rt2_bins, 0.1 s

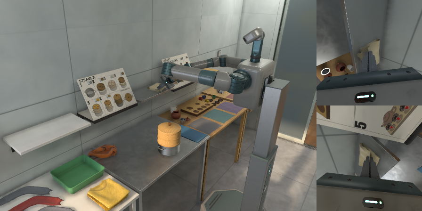R 853 -72 394, 66 44 -61, -63 -12 -77, 2. L 832 33 393, 78 -16 -61, 63 13 77, 2. Base. Camera -449 1647 1126, 57 -72 -40, -78 -63 1

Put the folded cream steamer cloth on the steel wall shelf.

0 128 128 128 128 128 128 255 128 128 128 128 128 128 255 128 128 128
